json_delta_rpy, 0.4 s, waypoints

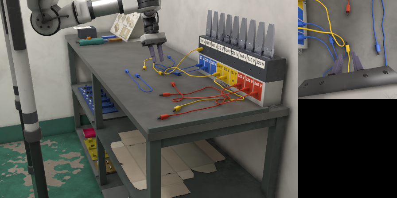R 735 101 66, 3 -42 -91, -100 -6 -1, 28. Base. Camera 22 -1338 489, 39 85 -36, 91 -42 -1

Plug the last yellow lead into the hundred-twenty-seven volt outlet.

{"arm": {"position": {"x": -2.7, "y": -19.8, "z": -47.4}, "rotation": {"roll": 0.3, "pitch": 0.1, "yaw": -3.4}, "grip": 0.21}}
